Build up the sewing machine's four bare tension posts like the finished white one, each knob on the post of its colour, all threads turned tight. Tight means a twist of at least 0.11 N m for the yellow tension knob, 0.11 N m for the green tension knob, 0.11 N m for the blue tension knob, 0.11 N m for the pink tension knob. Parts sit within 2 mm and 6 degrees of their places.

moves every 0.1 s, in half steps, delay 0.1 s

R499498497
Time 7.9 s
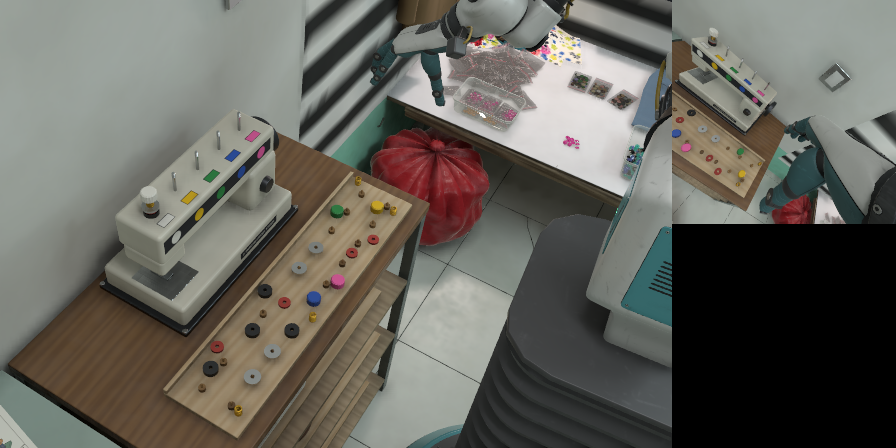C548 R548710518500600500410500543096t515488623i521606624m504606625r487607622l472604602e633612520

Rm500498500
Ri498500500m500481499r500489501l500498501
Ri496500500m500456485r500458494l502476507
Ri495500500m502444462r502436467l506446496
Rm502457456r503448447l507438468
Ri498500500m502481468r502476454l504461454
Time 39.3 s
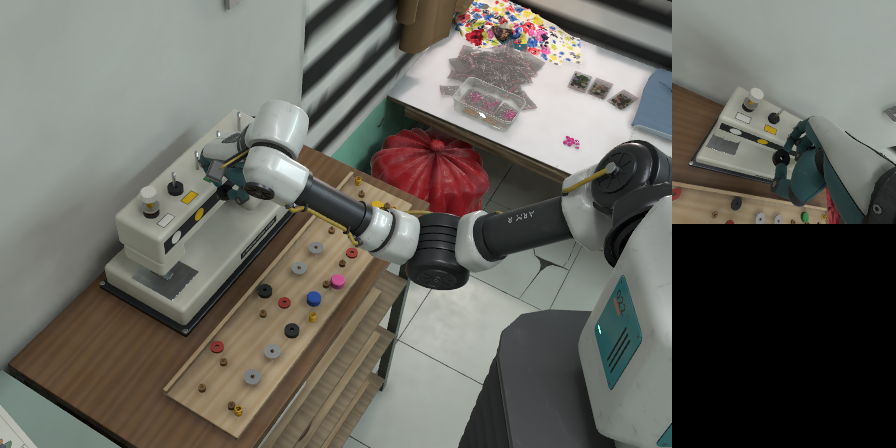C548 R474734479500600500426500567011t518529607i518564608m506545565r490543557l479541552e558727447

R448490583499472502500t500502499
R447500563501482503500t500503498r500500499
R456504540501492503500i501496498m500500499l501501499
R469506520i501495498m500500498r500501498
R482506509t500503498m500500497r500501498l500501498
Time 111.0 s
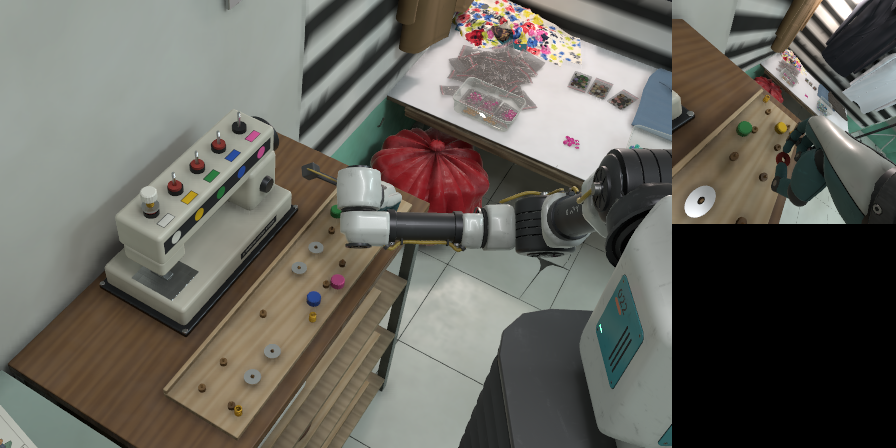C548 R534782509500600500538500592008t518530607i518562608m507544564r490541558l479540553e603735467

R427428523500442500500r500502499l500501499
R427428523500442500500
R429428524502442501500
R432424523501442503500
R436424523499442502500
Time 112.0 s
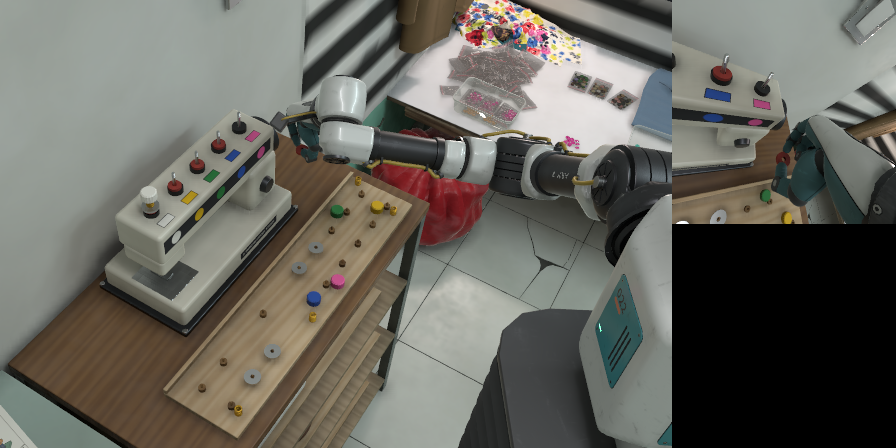C548 R501748520501600500447500585008t518530607i518562608m507545565r490542557l478541552e592718483

R424432521500442500500
R422442520502444501500
R421452517502448501500
R427462514502460501500
R437474508502476501500
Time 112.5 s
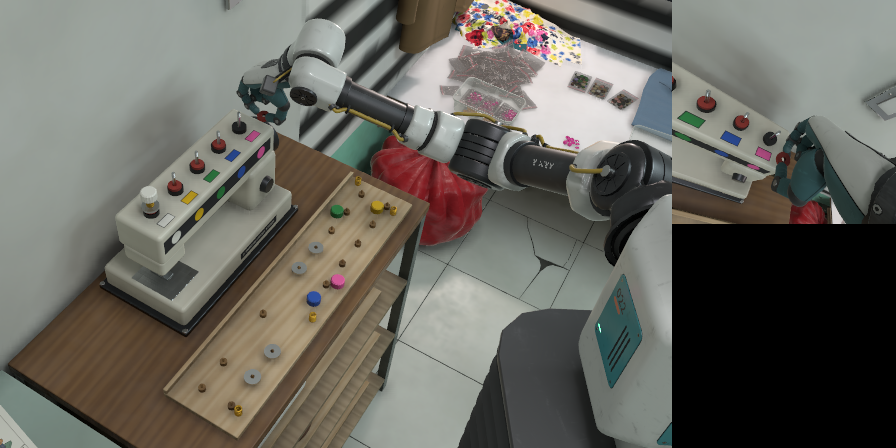C548 R484736525501600500418501557008t518530607i518562608m507545565r490542557l478541552e577713481

R455484504502490501500
R472492501
R487496500
R496500498
R501500498
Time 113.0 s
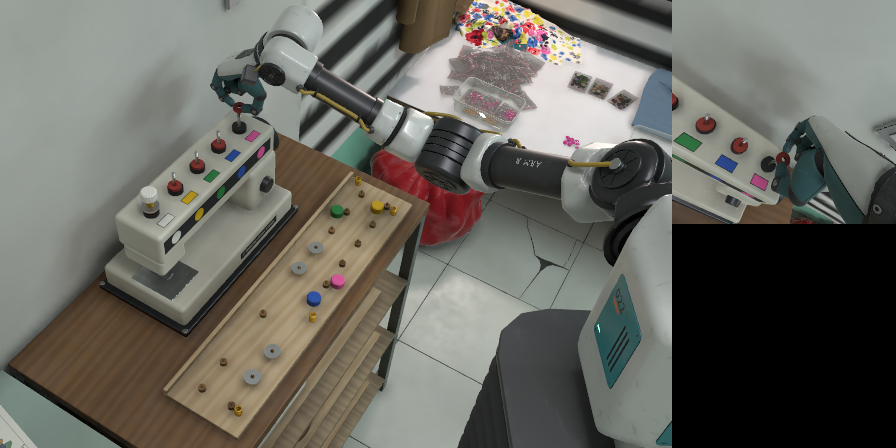C548 R475734526500600500414500551008t518530607i518562608m507545565r490542557l478541552e563709475

hold
hold
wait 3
R504494497
R506494497
hold
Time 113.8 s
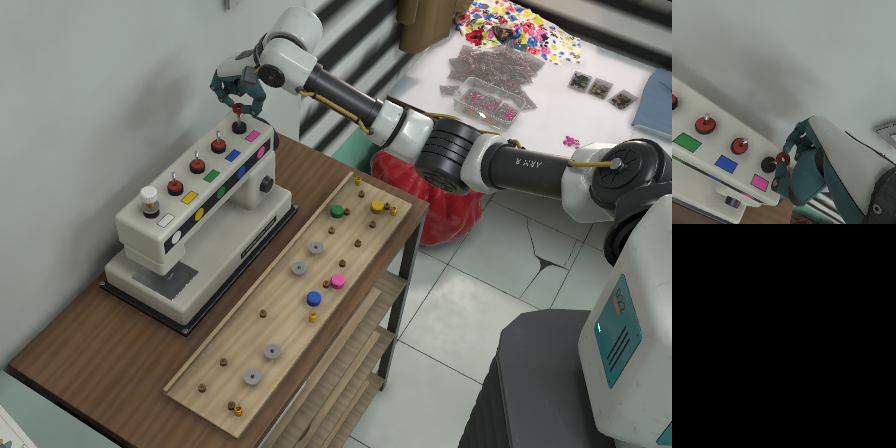C548 R475734526500600500414500551008t518530607i518562608m507545565r490542557l478541552e563709475

hold
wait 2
R500498496
R498502495
R498504495
R502502496
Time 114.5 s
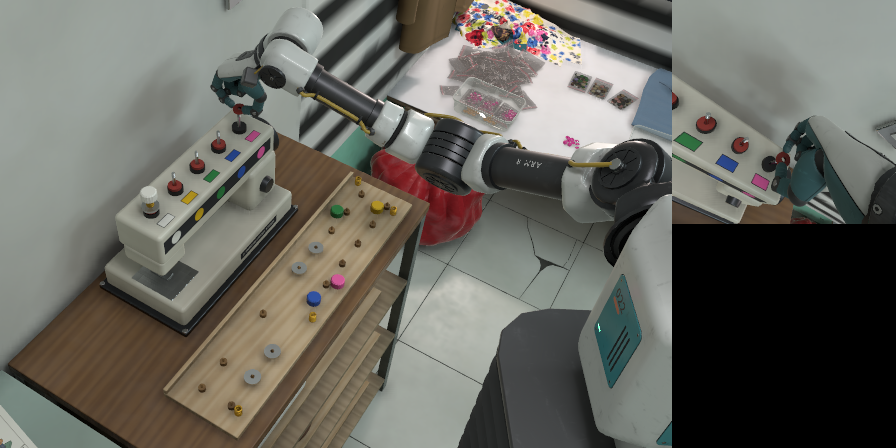C548 R475735526500600500414500551008t518530607i518562608m507545565r490542557l478541552e563709475

R504500497
R504500497
hold
R502500496
R501502498
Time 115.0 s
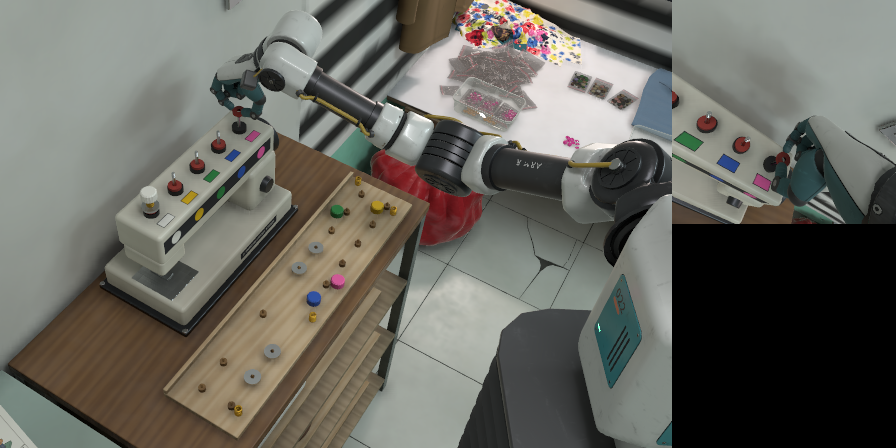C548 R475736526500600500414500551008t518530607i518562608m507545565r490542557l478541552e563710475

R502504496
R504506497
R504508497
R503508499
R502508496
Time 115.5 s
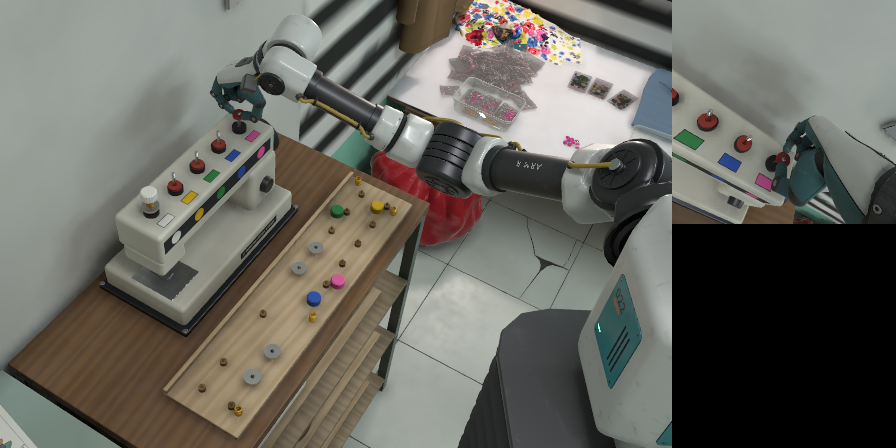C548 R475738526500600500414500551008t518530607i518562608m507545565r490542557l478541552e564710474

R502510496
R502510496
R503508499
R503508499
R504508497
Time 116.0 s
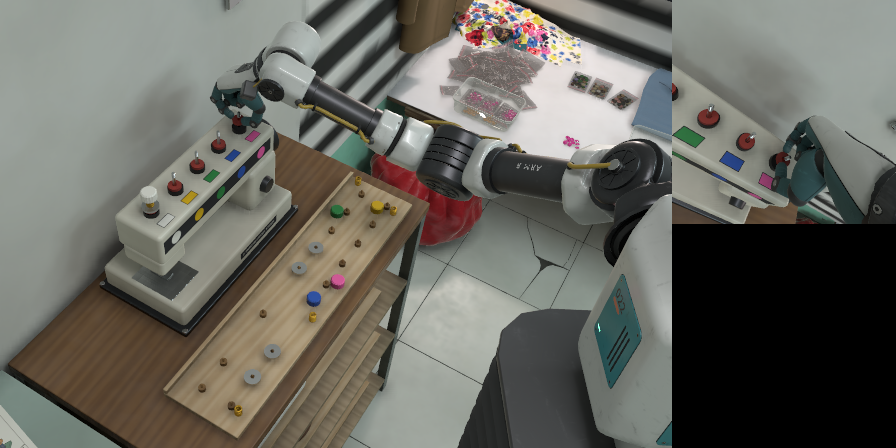C548 R475741526500600500414500551008t518530607i518562608m507545565r490542557l478541552e564711474

R504508497
R504506497
R501504498
R501502498
hold
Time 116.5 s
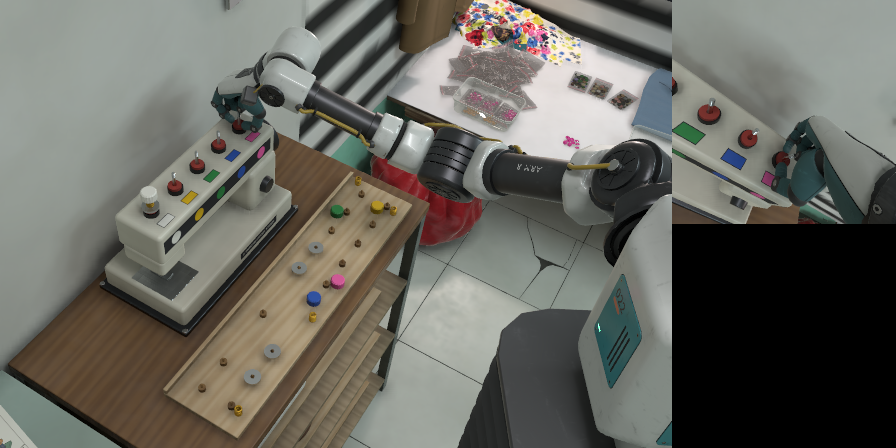C548 R475744526500600500414500551008t518530607i518562608m507545565r490542557l478541552e564712474

hold
Rt500501499i500498499
Rt500499500i500499500
Rt500498500i500502500
Rt500495500i500505500
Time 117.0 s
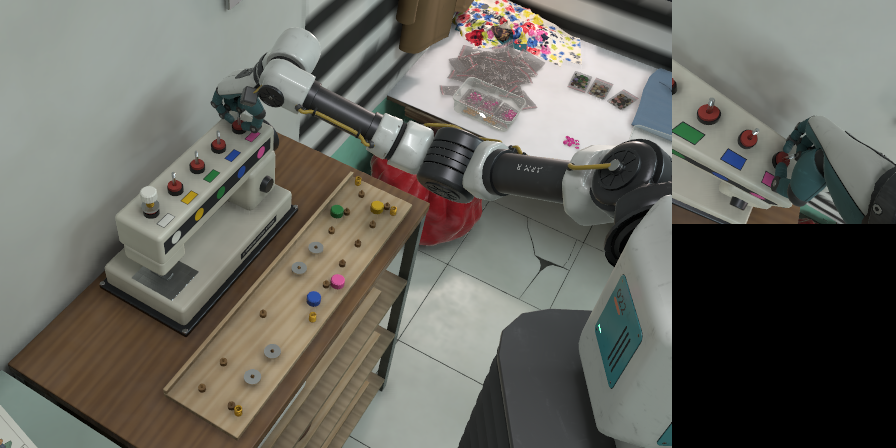C548 R475744526500600500414500551009t518529607i518562608m507545565r490542557l478541552e564712474

Rt499493502i499508500m500500502r500500502l500500502
Rt499497500m500498505r500498503
Ri499503499m500499505r500497504l500498505
Rt500502498m499498507r500499503
R504484497m499499507r500500502l500500503
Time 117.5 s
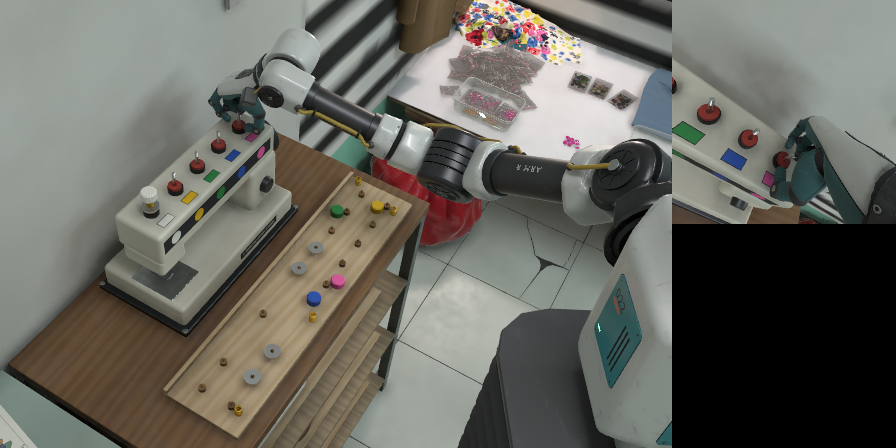C548 R475744526500600500414500551017t517524607i517569608m507543569r490540561l478540556e564712473

R504466497m499501507r500500502l501500502
R504442497m500501502r500499503
R507426495
R514428491i500499500r500500502l500500501
R521448486m500500499
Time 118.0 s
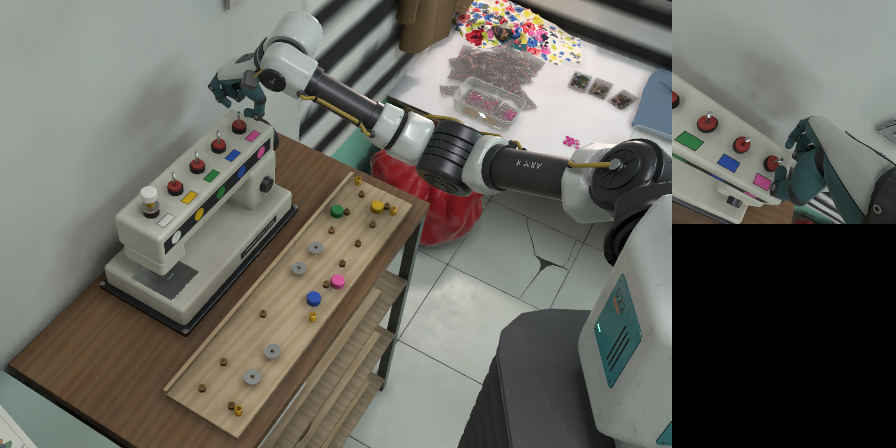C548 R475734525500600500414500551016t517526606i517569607m506543575r490539565l479539558e564710475

R520468488r500501501
R514484491
Rr500500501
hold
hold
R502496496t500499501i500501502
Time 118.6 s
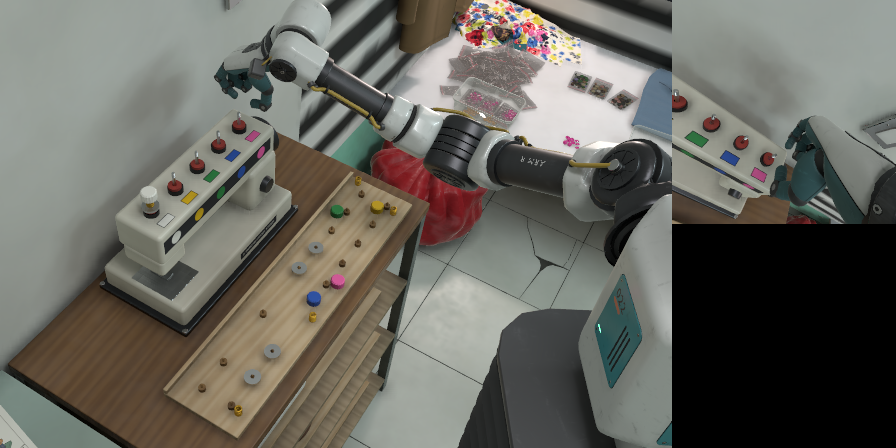C548 R478729524500600500414500551015t517526606i517569607m506543574r490540566l478540559e567709478

Rt501494509i499509511m500501509
Rt502482517i501521517m499514535
Rt499470516i505531514m499537548
Rt500471508i504525506m500558539
Rt498479501i506515500m501545518
Rt498490499i504506499m501527502
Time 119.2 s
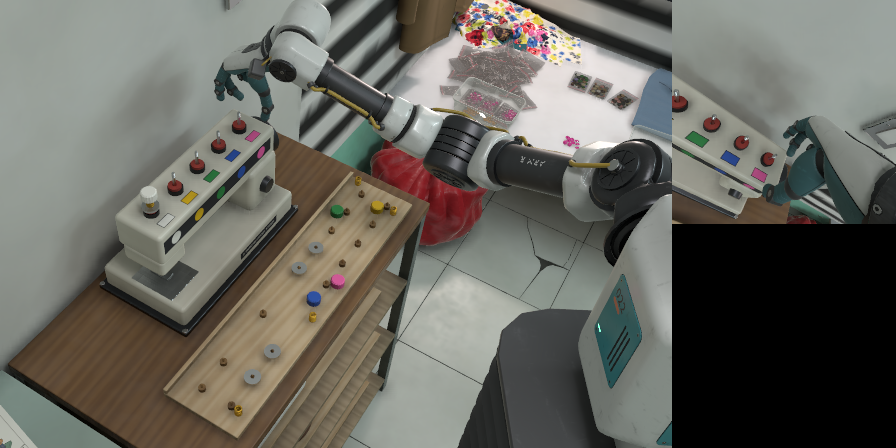C548 R478729524500600500414500551075t517498625i520600625m505576623r490540566l478540559e567709478

Rm501512499
hold
R511496492t499513501i500489501m500488500
R524494481i500488501m500488500
R540496462t500514501i500487500m500488500
